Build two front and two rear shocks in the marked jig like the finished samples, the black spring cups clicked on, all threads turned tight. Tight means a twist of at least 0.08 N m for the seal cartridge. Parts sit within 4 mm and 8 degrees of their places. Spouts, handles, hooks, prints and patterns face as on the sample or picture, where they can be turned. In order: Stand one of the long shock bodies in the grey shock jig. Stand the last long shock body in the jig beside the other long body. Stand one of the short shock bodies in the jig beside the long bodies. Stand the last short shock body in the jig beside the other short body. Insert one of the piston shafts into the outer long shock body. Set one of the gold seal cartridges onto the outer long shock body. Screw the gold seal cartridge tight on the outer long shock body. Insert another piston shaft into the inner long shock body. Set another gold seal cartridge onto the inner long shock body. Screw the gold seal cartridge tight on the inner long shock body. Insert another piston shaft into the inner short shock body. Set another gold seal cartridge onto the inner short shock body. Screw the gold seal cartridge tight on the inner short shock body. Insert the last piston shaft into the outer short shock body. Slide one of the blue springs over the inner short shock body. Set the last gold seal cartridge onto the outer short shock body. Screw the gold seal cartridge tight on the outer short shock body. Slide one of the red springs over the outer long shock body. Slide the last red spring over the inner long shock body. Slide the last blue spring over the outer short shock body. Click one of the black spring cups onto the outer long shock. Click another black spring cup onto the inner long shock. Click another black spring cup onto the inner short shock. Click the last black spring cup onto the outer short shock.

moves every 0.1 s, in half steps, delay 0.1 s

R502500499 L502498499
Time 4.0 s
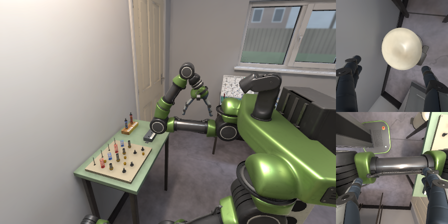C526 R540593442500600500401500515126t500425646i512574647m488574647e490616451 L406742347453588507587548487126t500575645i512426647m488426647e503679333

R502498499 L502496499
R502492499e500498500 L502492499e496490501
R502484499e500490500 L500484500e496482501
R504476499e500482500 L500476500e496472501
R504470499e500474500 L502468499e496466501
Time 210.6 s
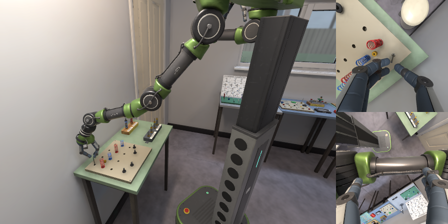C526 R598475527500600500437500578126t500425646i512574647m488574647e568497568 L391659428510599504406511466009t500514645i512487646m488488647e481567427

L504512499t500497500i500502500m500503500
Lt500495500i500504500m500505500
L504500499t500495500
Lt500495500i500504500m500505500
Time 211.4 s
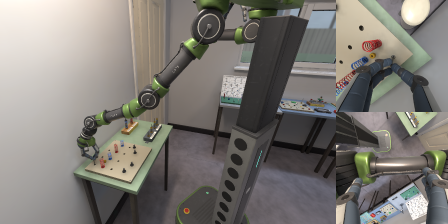C526 R598475527500600500437500578126t500425646i512574647m488574647e568497568 L391662428510599504406511466000t500507646i512492647m488495647e479566427

Lt500497499i500502499m500502499
hold
L504496499
L504484499
L504468499
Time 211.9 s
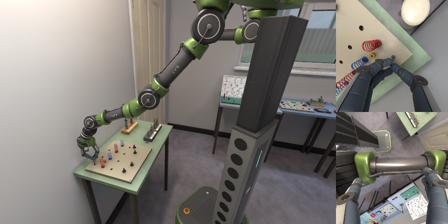C526 R598475527500600500437500578126t500425646i512574647m488574647e568497568 L391662428510599504406511466000t500506646i512492647m488496646e479566427

L502436499
L505410503
L525402522
L550412544500498500500
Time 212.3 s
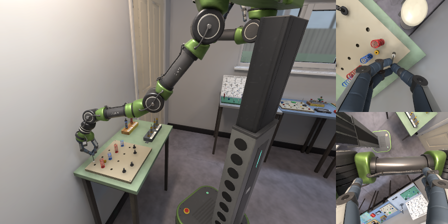C526 R598475527500600500437500578126t500425646i512574647m488574647e568497568 L391653428510599504406511466000t500506646i512492647m488496646e484569427

L574438570
L589458585499496498500
L598476595499496498500
L603484598
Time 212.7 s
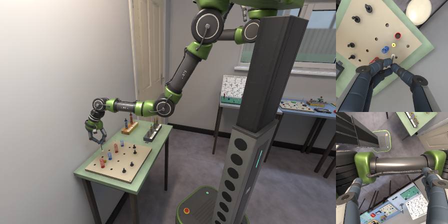C526 R598475527500600500437500578126t500425646i512574647m488574647e568497568 L401641439510599504407510465000t500506646i512492647m488496646e498577429

L603488598499496498500
L602490596
L600492596502496499500
L600494596502496499500
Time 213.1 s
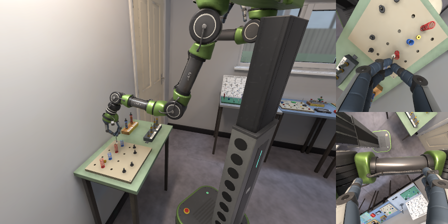C526 R599475527500600500437500578126t500425646i512574647m488574647e568497568 L420639458510599503408510463000t500506646i512492647m488496646e511582432

L600494596
L600496596499496498500
L600498596
L600498596502496499500
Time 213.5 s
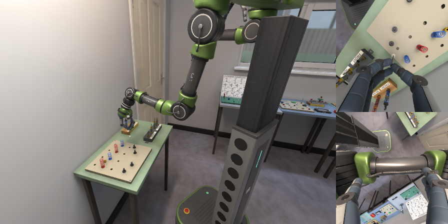C526 R599475527500600500437500578126t500425646i512574647m488574647e567497568 L436638473510599504408510461000t500506646i512492647m488496646e521584433

L600502594502496499500
L597504591
L586506582
L574508569499498498500
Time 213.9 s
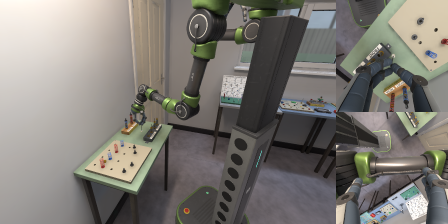C526 R599475527500600500437500578126t500425646i512574647m488574647e568497568 L455638492509599504409510459000t500506646i512492647m488496646e526584435

L552510550
L534510532
L517508516
hold
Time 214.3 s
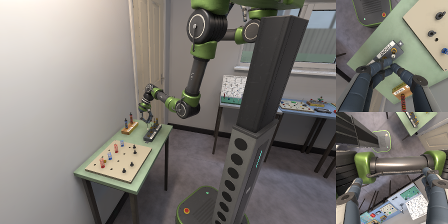C526 R599475527500600500437500578126t500425646i512574647m488574647e568497568 L463640501510599504410510458000t500506646i512492647m488496646e526584437

L502500499502500499500
L501498498
hold
hold
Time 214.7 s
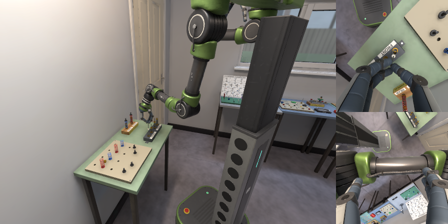C526 R599475527500600500437500578126t500425646i512574647m488574647e568497568 L464641501510599504410511458000t500506646i512492647m488496646e527584437

hold
hold
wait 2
L501504496
L502510491
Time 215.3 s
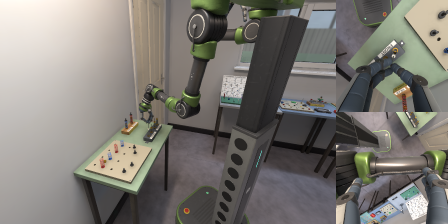C526 R599475527500600500437500578126t500425646i512574647m488574647e568497568 L464641501510599504410511458000t500506646i512492647m488496646e527584437

L504514491
L502514491
L503514495
L501514496
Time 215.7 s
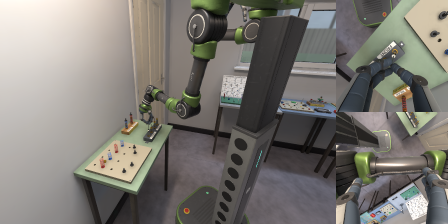C526 R599475527500600500437500578126t500425646i512574647m488574647e568497568 L464642500510599504410511458000t500506646i512492647m488496646e527584436

L501516498
L501516498
L501518498
L501522498
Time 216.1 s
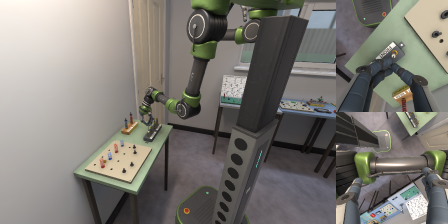C526 R599475527500600500437500578126t500425646i512574647m488574647e568497568 L464646500510599504410511458000t500506646i512492647m488496646e527584436

L501526498
L502526499
L500524500
L500520500
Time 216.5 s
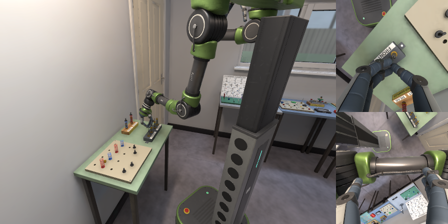C526 R599475527500600500437500578126t500425646i512574647m488574647e568497568 L464650500510599504410511458000t500506646i512492647m488496646e527584436

L501514498
L501506498
hold
hold
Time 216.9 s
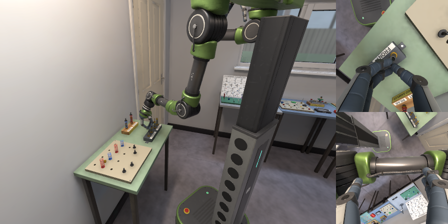C526 R599475527500600500437500578126t500425646i512574647m488574647e568497568 L464653500510599504410511458000t500506646i512492647m488496646e527584437

Li500502500
Lt500499500i500501500m500501500
Lt500501500i500499500m500499500
Lt500502500i500498500m500498500
L502496499t500504500i500496500m500496500
L502486499t500505500i500495500m500495500
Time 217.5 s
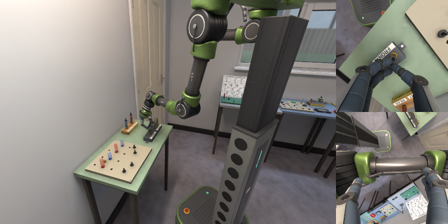C526 R599475527500600500437500578126t500425646i512574647m488574647e568497568 L464653500510599504410511458000t500507646i512491647m488494646e527584437

L501470498t500508500i500494500m500492500
L499444498i500497500m500494500
L496426493
L474432468
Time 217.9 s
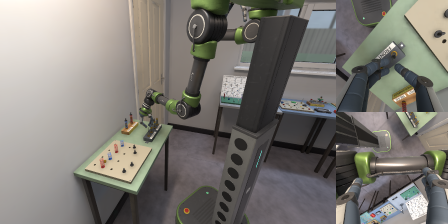C526 R599475527500600500437500578126t500425646i512574647m488574647e568497568 L464649500510599504410511458010t500514646i512485647m488488646e527584436

L450454439t500503499i500497499m500496500
L428480414500498500500t500506499i500494499m500493500
L419496406t500506500
L416506403i500496500
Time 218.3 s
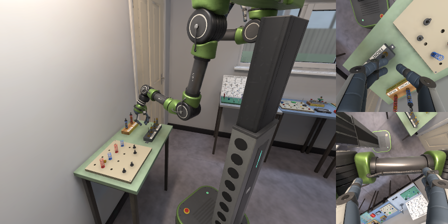C526 R599475527500600500437500578126t500425646i512574647m488574647e568497568 L455639490510599505410511458019t500519645i512482646m488483646e527584434

L416512403
L418514403
L418516403
L419518405
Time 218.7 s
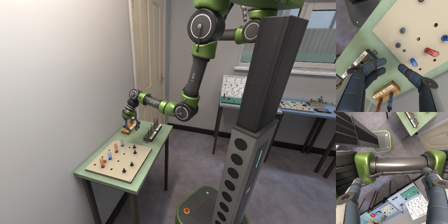C526 R599475527500600500437500578126t500425646i512574647m488574647e568497568 L440642473510599505410512458025t500522646i512480646m488480647e524584432

L419520405
L419524405
L419528406
L422534410
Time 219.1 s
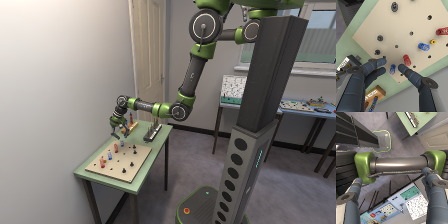C526 R599475527500600500437500578126t500425646i512574647m488574647e568497568 L428645458511599505410512458025t500522646i512480646m488480647e518583431

L428538414
L441540430
L456540446
L474534466
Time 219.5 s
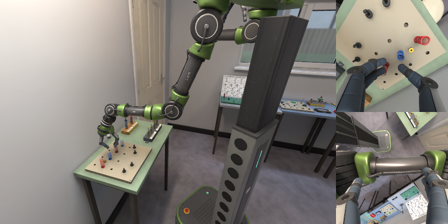C526 R598475527500600500437500578126t500425646i512574647m488574647e568497568 L413653442511599505410512458025t500522646i512480646m488480647e508581430

L488526480
L498514492
hold
L502500499
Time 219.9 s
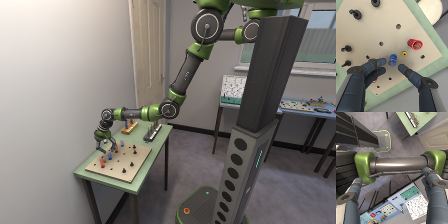C526 R598475527500600500437500578126t500425646i512574647m488574647e568497568 L411657439510599505410511458025t500522646i512480646m488480647e504579429

hold
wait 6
L502500499
L502510499
L500522500
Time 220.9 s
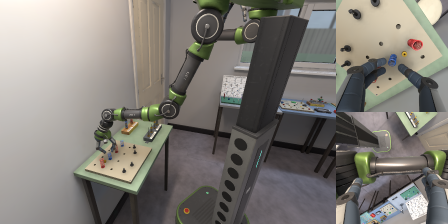C526 R598475527500600500437500578126t500425646i512574647m488574647e568497568 L410657439510599505410511458025t500522646i512480646m488480647e504579429

L500534500500502500500
L502538501t500496500i500503500m500503500
L502530501t500495500i500504500m500505500
L504518499t500495500i500504500
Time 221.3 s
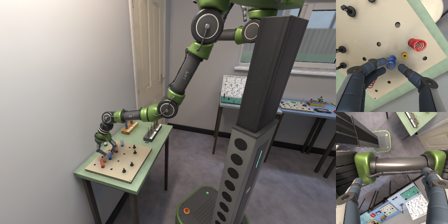C526 R598475527500600500437500578126t500425646i512574647m488574647e568497568 L410663439510599505410511458024t500521646i512480646m488480647e502578429

Lt500495500i500504500m500505500
Lt500495500i500504500m500505500
L502498499t500497500i500504500m500505500
Lt500498499i500501500m500501499
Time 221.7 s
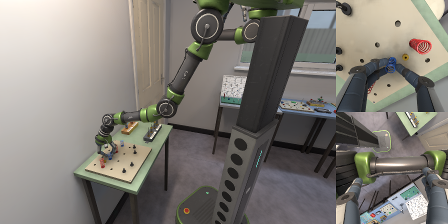C526 R598475527500600500437500578126t500425646i512574647m488574647e568497568 L410665439510599505410511458014t500516646i512484646m488485647e501578430

Lt500495498i500502499m500503498
L502498499t500492497i500504498m500505498
L502486499t500493497
L502470499i500505498m500506498
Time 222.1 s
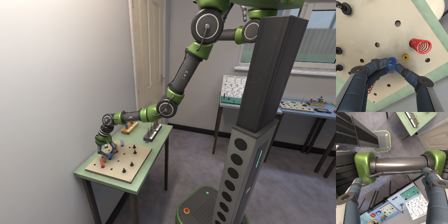C526 R598475527500600500437500578126t500425646i512574647m488574647e568497568 L410665439510599505410511458012t500514645i512485646m488485647e501578430

L504442499
L506418500
L516402514
L528398532
